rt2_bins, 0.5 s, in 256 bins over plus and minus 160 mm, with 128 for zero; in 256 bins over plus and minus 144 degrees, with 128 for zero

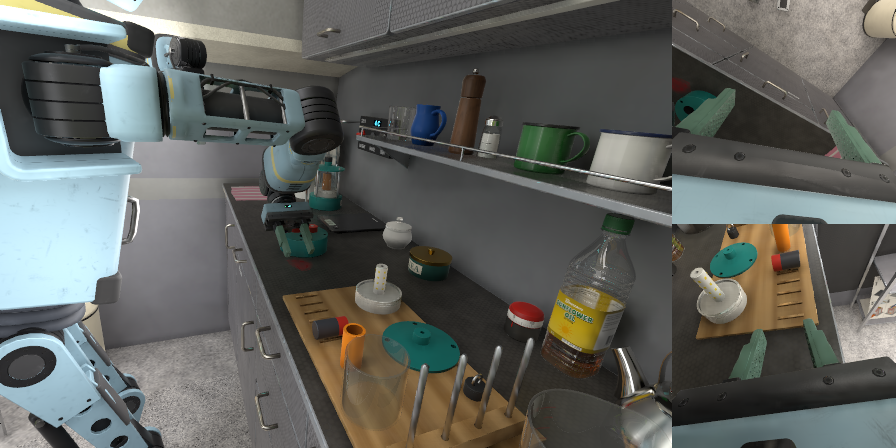R 391 -221 88, -20 -81 -55, -97 24 0, 46. L 310 180 288, 0 0 -100, 0 100 0, 110. Base. Camera -45 -810 402, 64 70 -32, 75 -66 8

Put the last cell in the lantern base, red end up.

0 100 58 128 135 125 91 149 128 128 128 128 128 128 0 128 128 128
